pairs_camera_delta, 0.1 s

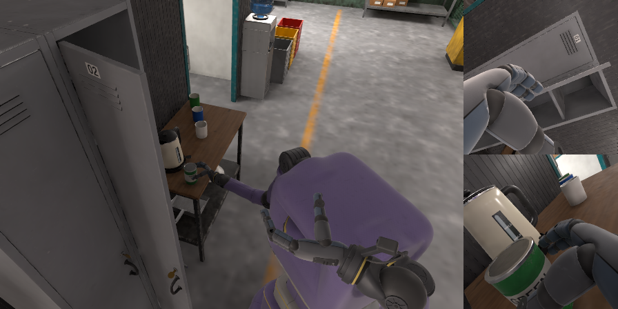R -206 98 1619, -97 18 19, 3 -66 75, 83, tips 17 -11 104, 26 92 106, 7 92 106. L 112 99 527, -28 -76 58, 94 -34 1, 83, tips 17 11 104, 26 -92 107, 7 -92 107. Camera 2018, 2 -74 -67

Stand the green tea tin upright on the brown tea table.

R: position x=+28 y=-5 z=-5 rotation rx=+0.0 ry=+0.0 rz=+0.0 grip=-1 thumb thumb_x=+0 thumb_y=+0 thumb_z=+0 index index_x=+0 index_y=+0 index_z=+0 middle middle_x=+0 middle_y=+0 middle_z=+0 | L: position x=+0 y=+0 z=+0 rotation rx=+0.0 ry=-0.1 rz=+0.0
